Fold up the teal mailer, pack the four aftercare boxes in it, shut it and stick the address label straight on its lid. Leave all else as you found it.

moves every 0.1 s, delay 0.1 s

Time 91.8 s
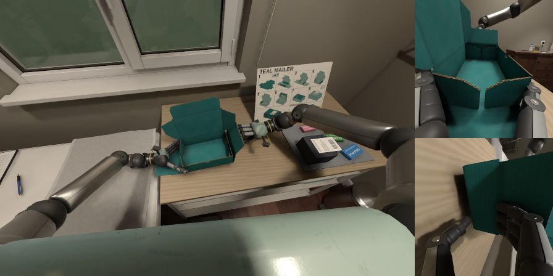C556 R533646347411543485458410493048t500465645i523531646m500531646r477531646e623575292 L474657332599496513513502401126t500583641i523404635m500410638r477414639e388613258 E495555

R477500496504499476500m500503501r500502501 Li500510507r500512506
R478503496505499473500i500506502r500505502 Li500510507r500513506
R477505495505499472500i500509503m500509503
R476508495504499472500i500513504m500513504r500512503
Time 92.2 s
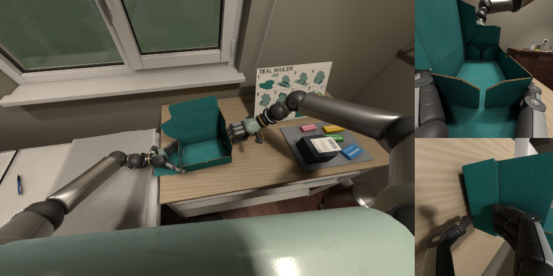C556 R529646347429569488431428489040t500465645i523523644m500523644r477523645e621569296 L472658332599498514514501401126t500584641i523402633m500410638r477414639e386613257 E495555

R475510495504499472500i500518505m500517504r500516504
R475514495505499471500i500521504m500520504r500518503
R474514495505498472500i500525505m500524504r500522504
R475514494505498473500i500530505m500528505r500526504e444491538
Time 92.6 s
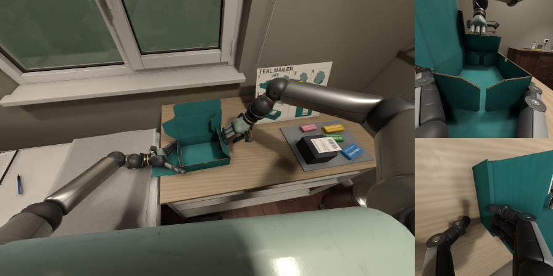C556 R526649348461592493409461485035t500465645i523517643m500517643r477518643e612564307 L471658332599499515515501401126t500584640i523403634m500410638r477413639e386613256 E495555

R477521494504499476500i500533505m500532505r500530505e442495534
R499501501500500501500t500504500i500534507m500531506r500529506e501502499 L499501501500500500500
Ri500538507m500536507r500531506
Ri500531504m500529504r500527504 Li500510507
